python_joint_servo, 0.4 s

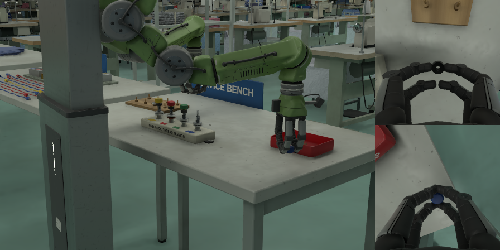R joints 29 -41 77 66 135 127 -147, 362 -358 886, 0 -1 -100, -30 -95 1, 0, tips 19 -3 146, 18 3 147, -18 3 146, -18 -3 147. L joints 18 -14 64 56 49 -133 -134, 475 329 903, 0 1 -100, 96 28 1, 17, tips 18 17 130, 18 -16 130, -18 -9 128, -18 10 128. Torso joints 767. Base. Camera -567 -1415 1313, 49 84 -25, 86 -50 0
right.servo_j([0.515, -0.722, 1.346, 1.151, 2.351, 2.214, -2.567])
right.gripper.move(0.000)
right.move_thumb(0.019, -0.003, 0.146)
right.move_index(0.018, 0.003, 0.147)
right.move_middle(-0.018, 0.003, 0.146)
right.move_ring(-0.018, -0.003, 0.147)
left.servo_j([0.322, -0.253, 1.121, 0.971, 0.848, -2.315, -2.333])
left.gripper.move(0.017)
left.move_thumb(0.018, 0.017, 0.130)
left.move_index(0.018, -0.016, 0.130)
left.move_middle(-0.018, -0.009, 0.128)
left.move_ring(-0.018, 0.010, 0.128)
torso.move(0.767)
base.move(0.000, 0.000, 0.000)

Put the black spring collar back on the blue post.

right.servo_j([0.515, -0.722, 1.345, 1.151, 2.352, 2.213, -2.567])
right.move_thumb(0.018, -0.001, 0.145)
right.move_index(0.018, 0.000, 0.145)
right.move_middle(-0.018, 0.000, 0.145)
right.move_ring(-0.018, 0.000, 0.145)
left.servo_j([0.084, -0.417, 1.271, 1.020, 0.905, -2.393, -2.167])
left.gripper.move(0.003)
left.move_thumb(0.018, 0.014, 0.129)
left.move_index(0.018, -0.012, 0.129)
left.move_middle(-0.018, -0.009, 0.129)
